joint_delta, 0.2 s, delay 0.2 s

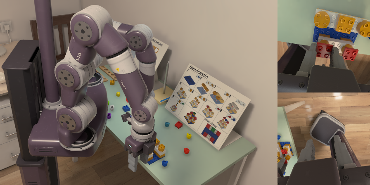R joints 24 1 7 141 -1 31 23, 268 -283 321, -1 0 -100, -72 -69 1, 42. L joints -20 21 59 96 -1 3 56, 320 94 97, 1 0 -100, 57 -82 1, 31. Torso joints 805. Base. Camera 189 -956 1057, 7 83 -56, 100 -4 7

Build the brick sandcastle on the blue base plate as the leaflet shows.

L495503501498497500505469 B500500500
